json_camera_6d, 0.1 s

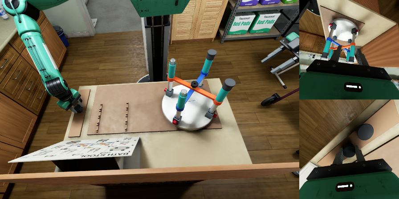R -427 52 862, 6 54 84, 47 -76 46, 37. L 493 -139 596, -59 55 60, 21 81 -54, 50. Base. Camera 766, -5 -54 -84
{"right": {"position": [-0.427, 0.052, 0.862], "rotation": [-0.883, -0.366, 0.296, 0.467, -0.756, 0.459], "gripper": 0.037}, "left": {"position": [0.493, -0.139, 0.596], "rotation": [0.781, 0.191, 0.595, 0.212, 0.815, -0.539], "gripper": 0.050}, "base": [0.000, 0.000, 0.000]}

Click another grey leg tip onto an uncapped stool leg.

{"right": {"position": [-0.427, 0.047, 0.855], "rotation": [-0.883, -0.365, 0.297, 0.467, -0.752, 0.465], "gripper": 0.027}, "left": {"position": [0.493, -0.139, 0.596], "rotation": [0.780, 0.191, 0.596, 0.212, 0.815, -0.539], "gripper": 0.050}, "base": [0.000, 0.000, 0.000]}
